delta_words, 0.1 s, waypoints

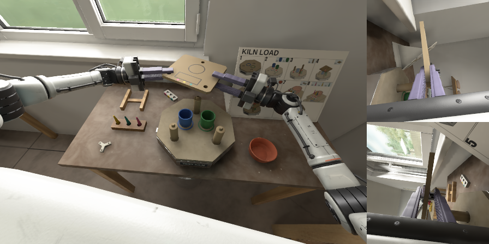R 123 325 454, -87 -2 50, -2 100 0, 32. L -51 321 491, 100 0 10, 0 -100 0, 11. Base. Camera 524, 0 80 60, 100 0 0

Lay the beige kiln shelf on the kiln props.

R left 14 up 1 away 8 tipaway 0 L right 1 up 3 near 1 tipright 2 close 11 B500500500
